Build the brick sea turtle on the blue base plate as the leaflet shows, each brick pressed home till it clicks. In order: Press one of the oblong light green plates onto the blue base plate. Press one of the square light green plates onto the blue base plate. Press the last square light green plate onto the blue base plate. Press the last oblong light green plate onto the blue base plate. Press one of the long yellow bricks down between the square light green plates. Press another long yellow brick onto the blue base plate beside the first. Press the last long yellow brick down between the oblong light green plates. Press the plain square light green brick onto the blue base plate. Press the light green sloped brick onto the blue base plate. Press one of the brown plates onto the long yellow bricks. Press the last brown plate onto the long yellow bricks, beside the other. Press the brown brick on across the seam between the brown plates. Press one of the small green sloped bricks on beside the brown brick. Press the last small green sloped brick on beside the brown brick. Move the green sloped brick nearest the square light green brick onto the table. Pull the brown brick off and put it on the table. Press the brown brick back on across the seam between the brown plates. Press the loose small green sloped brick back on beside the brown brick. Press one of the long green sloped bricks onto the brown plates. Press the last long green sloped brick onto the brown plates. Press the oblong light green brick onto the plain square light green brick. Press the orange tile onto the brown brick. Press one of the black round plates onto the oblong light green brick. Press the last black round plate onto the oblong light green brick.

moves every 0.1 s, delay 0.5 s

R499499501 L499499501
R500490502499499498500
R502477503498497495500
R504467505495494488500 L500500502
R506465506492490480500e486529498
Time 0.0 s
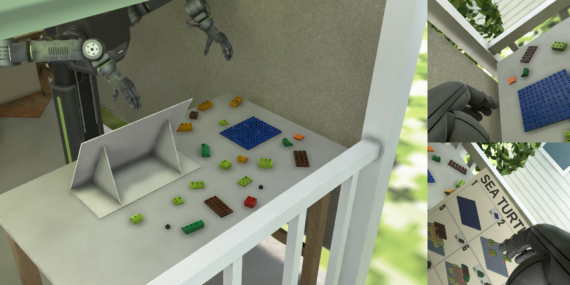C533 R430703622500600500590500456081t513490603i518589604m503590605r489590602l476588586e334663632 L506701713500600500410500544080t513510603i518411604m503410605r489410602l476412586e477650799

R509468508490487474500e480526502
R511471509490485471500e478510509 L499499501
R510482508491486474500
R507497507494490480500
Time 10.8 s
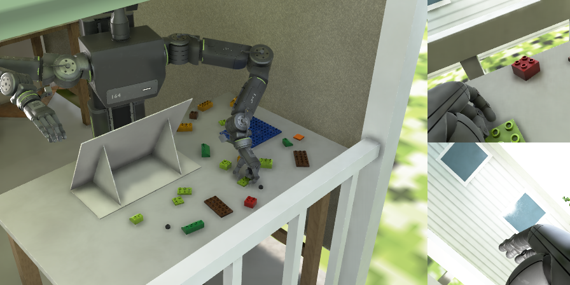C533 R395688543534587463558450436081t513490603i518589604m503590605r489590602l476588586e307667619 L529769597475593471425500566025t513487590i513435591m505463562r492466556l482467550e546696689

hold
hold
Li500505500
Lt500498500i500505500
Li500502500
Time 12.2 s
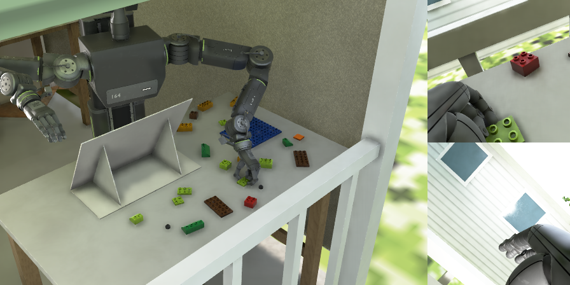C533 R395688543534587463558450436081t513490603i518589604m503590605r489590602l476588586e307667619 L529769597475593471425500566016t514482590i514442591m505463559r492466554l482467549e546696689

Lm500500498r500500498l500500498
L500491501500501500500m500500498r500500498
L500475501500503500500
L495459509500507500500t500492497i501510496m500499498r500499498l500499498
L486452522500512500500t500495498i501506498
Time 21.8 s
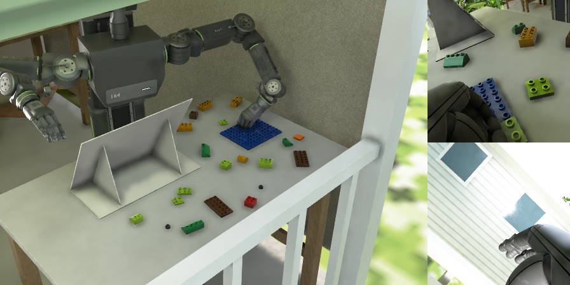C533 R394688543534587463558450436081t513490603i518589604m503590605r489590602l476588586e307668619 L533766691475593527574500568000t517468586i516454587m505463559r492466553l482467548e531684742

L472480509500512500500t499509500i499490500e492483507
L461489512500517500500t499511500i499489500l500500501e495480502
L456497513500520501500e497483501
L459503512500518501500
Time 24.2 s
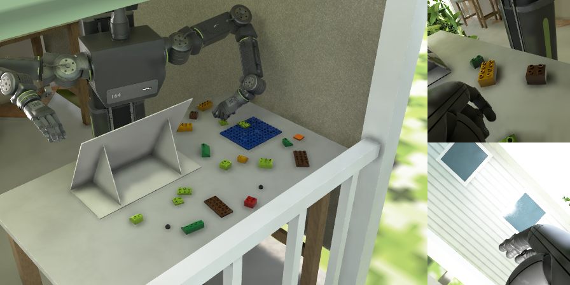C533 R395688543534587463558450436081t513490603i518589604m503590605r489590602l476588586e307667619 L512761697484593534591500542025t513487590i513435592m505463563r492466555l482467550e527676746

Lt500497500i500503500
Lt500495500i500505500
hold
Li500505500
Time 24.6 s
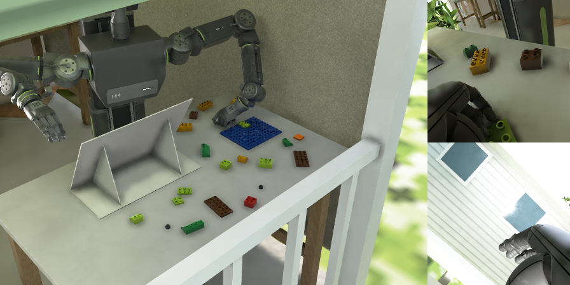C533 R395688543534587463558450436081t513490603i518589604m503590605r489590602l476588586e307667619 L513769698484593534591501541025t514487590i514435591m505463563r492466555l482467550e531679742

Li501504500
Lt500498500i501504500
Lt499502500i500501500
Lt499498500i500504499m500500499r500500499l501500499
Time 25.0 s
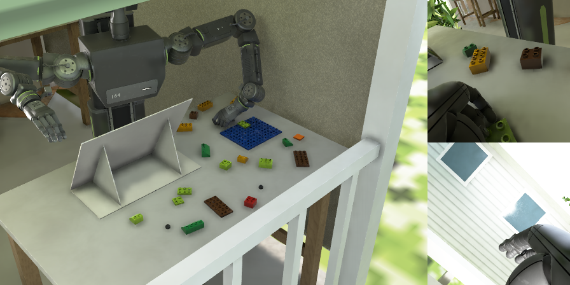C533 R395688543534587463558450436081t513490603i518589604m503590605r489590602l476588586e307667619 L512769698485593534591500541020t514484590i514438591m505464562r492466555l482467550e531679742

Lt500494499i501507498m500500497r500500497l501500498
Lt500491498i501509497
Lm500500497l500500498
Lt500490497i501511496m500500497r500500498l500500498
Li502511496r500500498
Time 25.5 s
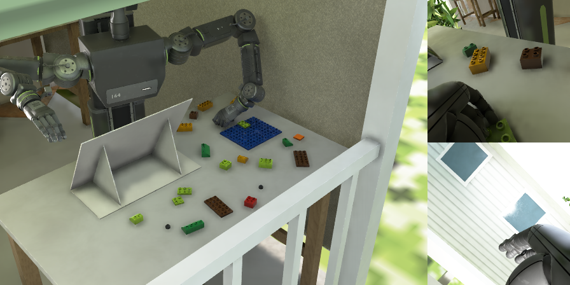C533 R395688543534587463558450436081t513490603i518589604m503590605r489590602l476588586e307667619 L512769698485593534591500541017t514483590i514441591m505464562r492466555l482467550e531679742

Lm500500497r500500498l500500498
Lt500490497r500500498
hold
L500499500m500500498r500500498l500499498
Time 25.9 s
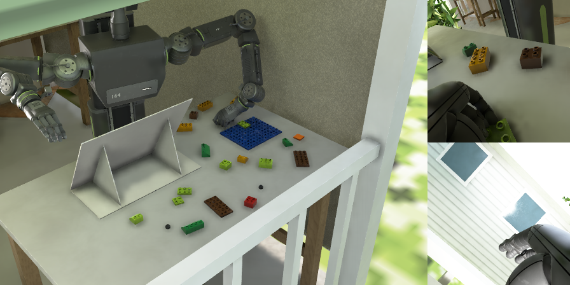C533 R395688543534587463558450436081t513490603i518589604m503590605r489590602l476588586e307667619 L512769698485593534591500541016t514482590i514442591m505463559r492466553l482467548e531679742

L500485500500499500500
L501470498500496500500
L507461486500490500500t500494498i501508497m500499499r500499499l500499499
L514464473500484500500t500492497i501509497
L522480459500480501500t500491497i501510496
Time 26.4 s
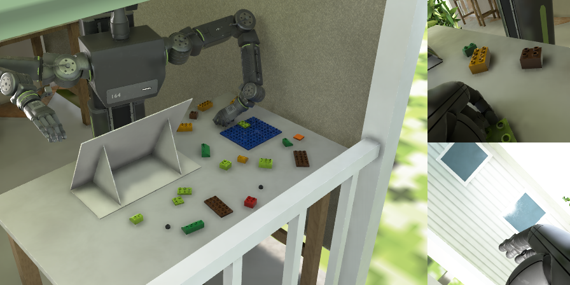C533 R395688543534587463558450436081t513490603i518589604m503590605r489590602l476588586e307667619 L513769698485593534591500541016t515481590i514442591m505463555r492466550l482466545e531679742

L526498454500479501500t501490496i502511496r499499499
L521514463500483501500
L512521477500489500500t500490496
L505518490r500499499
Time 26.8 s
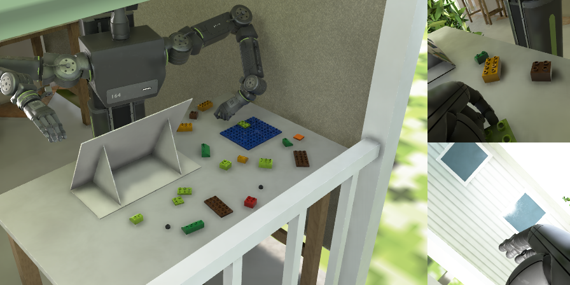C533 R395688543534587463558450436081t513490603i518589604m503590605r489590602l476588586e307667619 L515758693482593532586499550016t514481591i514442591m505463553r492465548l482465543e527676746

L501511497499497499500
hold
Lt500494497i501508497
Lt500496498i500505498
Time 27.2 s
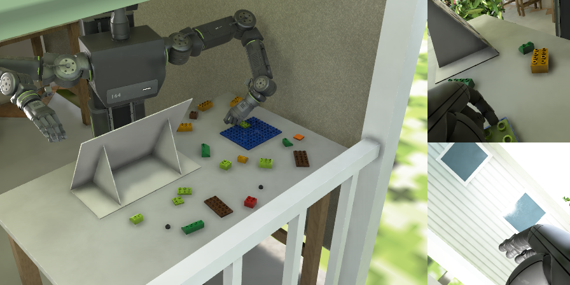C533 R395688543534587463558450436081t513490603i518589604m503590605r489590602l476588586e307667619 L522759681475592529575500566016t515481591i514442592m505462553r491465547l482465543e532679741

L500500500
hold
Lr500500501
L499501500503501498500
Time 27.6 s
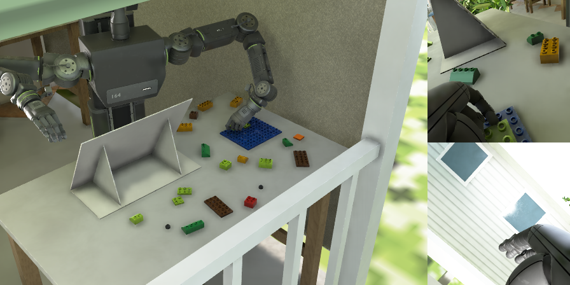C533 R395688543534587463558450436081t513490603i518589604m503590605r489590602l476588586e307667619 L522763679474593527572500569016t514481591i515442592m505462553r491464547l482465543e534681738

L499503500506502496500
L499505500
L500505500
L500505500
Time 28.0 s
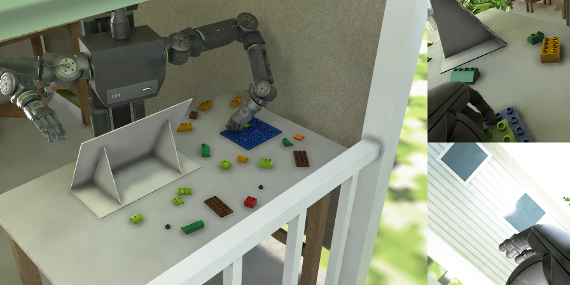C533 R395688543534587463558450436081t513490603i518589604m503590605r489590602l476588586e307667619 L522763679474593527572500569016t514481591i514442592m505462553r491464547l482465543e534681738

L500504501
L500503501
L500503502
L499502501
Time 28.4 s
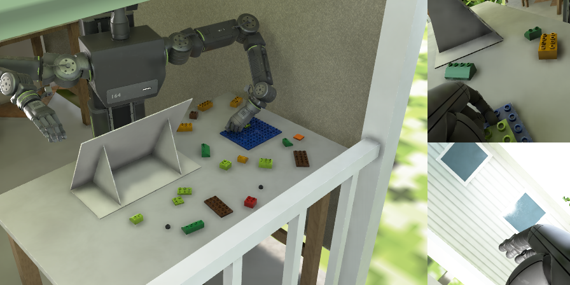C533 R395688543534587463558450436081t513490603i518589604m503590605r489590602l476588586e307667619 L522765679478592533573494568016t514481591i514442592m505462553r492464548l482465543e535682737

L498501501
L498500500i501506498
Lt500495498i501507498r500500499
L500501499t500494497i501508497
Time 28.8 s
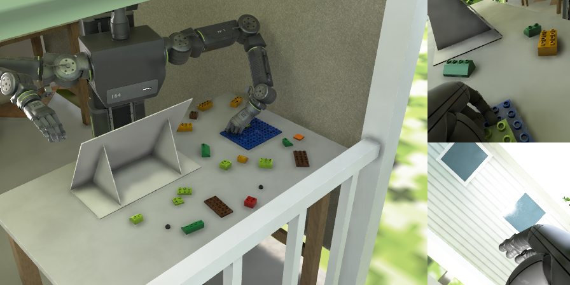C533 R395688543534587463558450436081t513490603i518589604m503590605r489590602l476588586e307667619 L522766679478592533574494567016t514481591i514442592m505462553r492464548l482465543e535683736

Lt500495498i501507498
L501502500t500494498i501508497
L500503501t500493498i502509497
L500504501t500492497i502510496
L500506501t500490497i502511496
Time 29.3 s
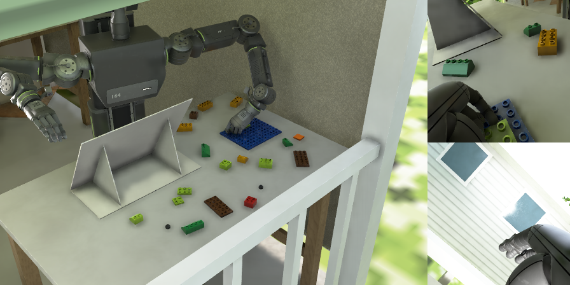C533 R395688543534587463558450436081t513490603i518589604m503590605r489590602l476588586e307667619 L522767679478592533574494567016t515481591i514442592m505462553r492464547l482465543e535683736

L500507502
L500509502
Lt499490496
hold
hold
